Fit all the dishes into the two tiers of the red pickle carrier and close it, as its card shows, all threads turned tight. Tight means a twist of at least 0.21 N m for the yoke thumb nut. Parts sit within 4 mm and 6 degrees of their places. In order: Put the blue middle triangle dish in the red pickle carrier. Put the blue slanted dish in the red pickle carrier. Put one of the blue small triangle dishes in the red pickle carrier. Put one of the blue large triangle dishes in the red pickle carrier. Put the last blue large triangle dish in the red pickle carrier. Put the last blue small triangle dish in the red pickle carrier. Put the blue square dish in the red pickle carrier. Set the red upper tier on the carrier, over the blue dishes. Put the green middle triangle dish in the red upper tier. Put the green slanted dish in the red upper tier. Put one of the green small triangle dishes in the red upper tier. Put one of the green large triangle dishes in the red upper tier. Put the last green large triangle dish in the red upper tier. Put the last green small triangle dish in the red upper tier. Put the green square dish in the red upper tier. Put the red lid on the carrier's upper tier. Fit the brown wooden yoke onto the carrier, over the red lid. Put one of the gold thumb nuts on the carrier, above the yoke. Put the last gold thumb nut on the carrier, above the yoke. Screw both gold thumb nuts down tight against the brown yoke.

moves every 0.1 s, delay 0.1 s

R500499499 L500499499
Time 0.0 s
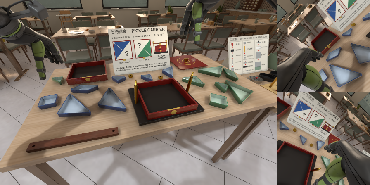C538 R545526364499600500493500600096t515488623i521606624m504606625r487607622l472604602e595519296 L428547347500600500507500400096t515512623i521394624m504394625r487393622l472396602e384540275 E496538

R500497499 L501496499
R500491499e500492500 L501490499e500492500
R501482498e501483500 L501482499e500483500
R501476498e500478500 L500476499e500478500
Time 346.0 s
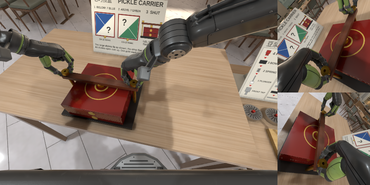C555 R497587322500600499418501557019t516530624i525563625m506565625r490542556l478542551e586506296 L429587337501600499418500442019t515470624i524435626m505436625r490458557l478459552e372541259 E500555

R503499501501531500500e492513513 L502497499501531500500
R503499502501540499500 L502498499501539500500
R503498502501549499500 L502498499500547500500
R503498502501552499500 L501498499500551500500e523494542
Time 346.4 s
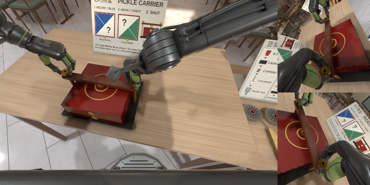C555 R497587322499600499458501591019t517530624i525563625m506565625r490543556l478542551e581508300 L429587337500600499400500493019t515470624i524436626m505436625r490458557l478459552e376540268 E500555

R503498502501553499500t500529488i497486495 L502498498500552500500
R504498501501553499500 L502498498501552500500
R504498501501550499500e452497499 L502498498500549500500e527497533
R504497500501542498500e463502500 L502498498500541501500
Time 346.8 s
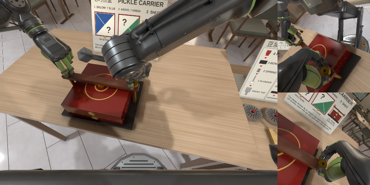C555 R497587322498600499534502594019t516529624i524562625m506564625r490543556l478542551e561504301 L430587337500600499424500565019t515471624i524436626m505436625r490458557l478459552e387538286 E500555

R504497500501531498500i498489496m500486494e478513507 L501498498500530501500
R504497499501516499500e491513508 L501498498500516501500
R504497499500505499500
hold
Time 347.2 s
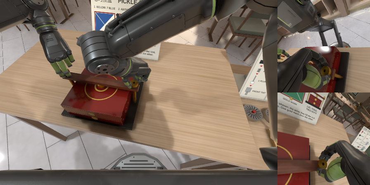C555 R497587322498600500566501575020t515528624i524562625m507564626r490543556l478542551e551507303 L430587337499600499453500588019t515471624i524436626m505437625r490458557l478459552e394537293 E500555

hold
R501499499500500500500
hold
hold
hold
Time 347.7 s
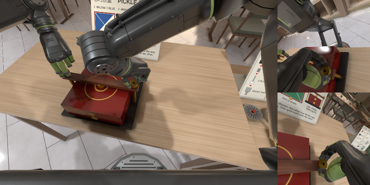C555 R496587322498600500566502575019t514529624i524562625m507565626r490543556l478542551e551507303 L429587337499600499453500588019t515471624i524436626m505437625r490458557l478459552e394537293 E500555

R501499499500500500500
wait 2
L501498498
Rt503528490i498490497m499486494 Lt502473490i497517495m500512495r500499499
R502498499500499499500t501513497i499495499m500494498 L501498498500499500500t501488497i498507498m500505498
R504498499500498498500t500499500i500501500m500501500e501505503 L501498498500498500500t500501500i500499500m500499500r500501500
R505498499500497498500t500498500i500502500m500503500e504508505 L501498498500497500500t500502500i500497500m500497500r500501500
R504498499500496498500t500497500i500505500m500505500e505508505 L501498499500496500500t500503500i500495500m500496500
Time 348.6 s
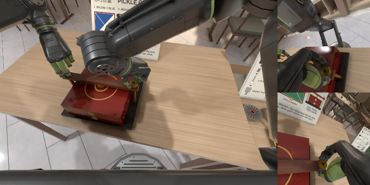C555 R496587322499600500565501576023t515526625i524563625m507566626r490543556l478542551e551508304 L429587337499600499451500587023t515473624i524435626m505436625r490458556l478459551e394537293 E500555

R503499498500488499500t499496499i500508500m500506500r500498502l500499501e509505504 L501499499500488500500t501505500i500493500m501493500r500500503l500501502
R502499498499478499500t499497499i500506500r500498506l501498505 L500499499500478500500t501505500i500495500m501495500r500501504l500501503
R501499498499466500500r500500505l500499504 L500499498500466500500t500503500i500498500
R500500499499455500500t501500500r500500503l500500504 L500499499500455501500t499500500r500501506l501502503e476502471
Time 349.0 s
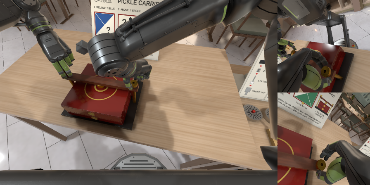C555 R497587322500600500545500590035t514521624i524570625m507572626r490541560l478540554e556510305 L429587337499600499432500573035t515478624i524428626m506429625r490459559l478460554e390537290 E500555

R501500498500450500500i500501500r500500502l501499504e546506498 L501498499500450500500t500499500l501502503
R502500498500448500500r500500502 L501498499500448500500r500500504l501501503
R501499498499449500500t500501500r500500502l501499503e550515495 L501498499500449500500r500500502
R501500499499450500500r500500502 L500498499500450500500l500500502
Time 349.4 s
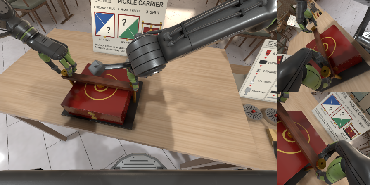C555 R497587322501600499471501596035t515521624i524571625m507572626r490541563l479539558e575513305 L429587337499600498400500506034t515478624i524428626m506429625r490460565l479461558e380539276 E500555

R501500499500454501500r500500502e537517494 L500498499501454500500r500500501
R501499500500459501500r500500502 L501498499501459500500
R501499500499462501500 L501499499500462500500
R501499500499464501500r500499501 L501499499500463500500
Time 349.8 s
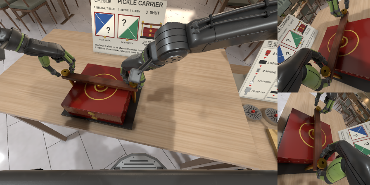C555 R497587322501600500418501557035t515522624i524571625m507572626r490541565l479539560e591520302 L429587337500600498418499443034t515478624i524428626m506429625r490460566l478462559e372541261 E500555

R500499500500464501500e509533507 L502499499500464500500
R500499499500464500500e503549513 L502499499500464500500
R502500499500462500500e496551514 L501499499500462500500
R502500500500460500500 L501498499500460500500e503492507
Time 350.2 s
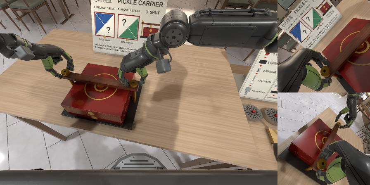C555 R497587322501600500400501507035t515522624i524571625m507572626r490540566l479539560e595534305 L429587337501600499460500408034t515478624i524428626m506429625r490460566l478461559e371542256 E500555

R501500499500456500500 L501499499500457500500
R500499499500452500500 L500499499499453501500
R500499499500449500500 L501499499499449501500
R501499500500449499500e454503514 L502499499500448501500
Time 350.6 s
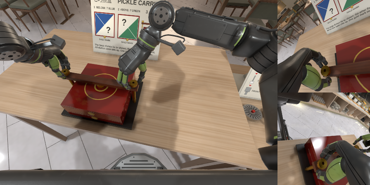C555 R497587322500600500419500442035t515522624i524571625m507572626r490540566l479539560e586546311 L429587337502600500526500404034t515478624i524428626m506429625r490460566l478461559e373538262 E500555

R501499500500448499500 L502499499499448501500e529478546
R501498499500448499500 L501499499499448500500
R501499499500453499500e457489504 L501499499499453501500e530485537
R501500499501462499500e466481501 L501500498499461501500e527486528
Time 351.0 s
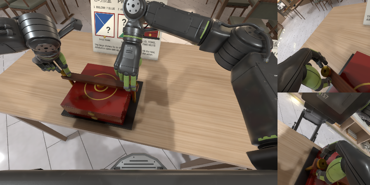C555 R497587322499600499483499402035t515522624i524571625m507572626r490540566l479539560e566547315 L429587337502600502586500449034t515478624i524428626m506429625r490460566l478461559e384529280 E500555

R501498499501475499500e478482499 L502498498499474501500
R501499499501488499500 L502498498499488500500
hold
R502499499500500500500
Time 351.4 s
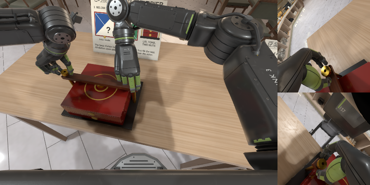C555 R497587322500600500514500401035t515522624i524571625m507572626r490540566l479539560e557542316 L429587337501600502598500479034t515478624i524428626m506429625r490460566l478461559e392526288 E500555

hold
Rt500504500i500496500m500494499 Lt500495500i499507499m501505500
R501499499501501500500 L501499499500501501500
R501499499501503500500i500496500m500494499 L501499499500503500500t500495500i500506500m500505500
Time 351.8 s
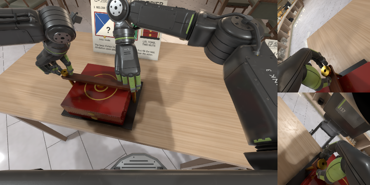C555 R497587322500600500514500401030t515524624i524569625m507569625r490540566l479539560e557542316 L429587337501600501598500479028t515475624i524432625m506431625r490460566l478461559e392526288 E500555

R501499499500504500500t500503500i500496500m500495500 L501498499500504500500t500496500i500499500m500505500
R501499499500509500500t500503500i500496500m500501500 L501498499500509500500t500501500i500499500m500505500
R501500499500519500500t500503500i500496500m500501500e515499499 L501499499500519500500t500496499i499504499m500502499
R501500499500530501500t500498500i500498500 L501499499501530500500t501486496i499509498m499505497r500500498l501499499
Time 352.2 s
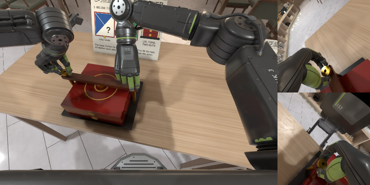C555 R497587322501600500502500400024t515527624i524565625m507567625r490540566l479539560e558542316 L429587337500600501595500468025t516474625i524432626m506435626r490460566l478461559e391526287 E500555

R501499499501541501500t501509498i499497499m499493498r500500499l500500499e536498496 L502499499501542499500t501483495i499509498m500506497r500500497l501499497e475508469
R501499499501549501500t502520494i498491497m499488496r500500497l500500497 L502498499500549499500t501482495i499509498m500507498r500500497
R501499499501552501500t503529489i497486495m499484493l501500497e545495490 L502498499501551500500t501480494i498511497m500509497r500500497l501500497
R501499500500551501500r500500497e544489486 L502498499501551500500t502478493i498514496m500511496r500500497
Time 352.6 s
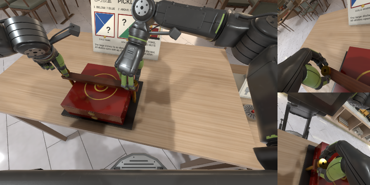C555 R497587322501600500442501419021t516529624i524564625m506566625r490540564l479539558e573541314 L429587337501600500557499418021t515471624i524434626m506435625r490460563l479461556e381530275 E500555

R501499500500549501500t502525491m500485495r500500497l501501497 L502498499501550499500t503476491i498515495m500512494r500500497l500500498
R501499500501547501500t502527489i498485495m500484494e531478483 L502498499501547499500t504472489i498517494m500515493r500500497l500500498
R501499500501545501500t501528489r500500497l500500498 L502498499501544499500l500499498
R501499500501542501500i498486495r500501497l500500498e511462483 L502498499500542499500r500499497l500499498
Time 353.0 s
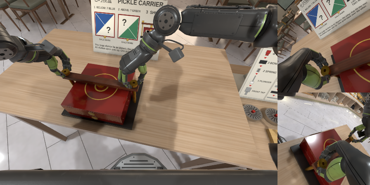C555 R497587322501600500402501478020t517530624i524563625m507566625r490540561l479540554e590534307 L429587337501600500487500401020t515470624i525435625m506435625r490460559l479460553e372539259 E500555

R502499500500538501500l500501498e500455483 L502497499500538499500
R502499500500533501500 L502497499501533499500
R502498500500531500500t500528489r500501498l500501499 L502497499501530499500r500499499l500499499
R502498501501530499500 L502497499500530500500
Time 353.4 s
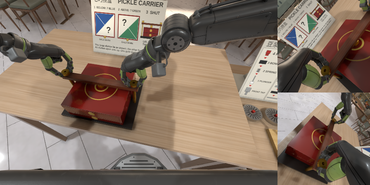C555 R497587322500600499405500532020t516530624i524563625m507566625r490541558l479541552e592517300 L429587337501600499437500422020t515470624i525435625m507436625r490459557l478459552e371542256 E500555

R502499501501530499500e484479494 L502497498500530500500
R503499500501531500500r500501499l500501499e492501504 L502497498500530500500i496516495m499514494r499499499
R503499501501532500500e493513512 L503498498500531500500
R503499501501538499500e482510515 L502498498500538500500
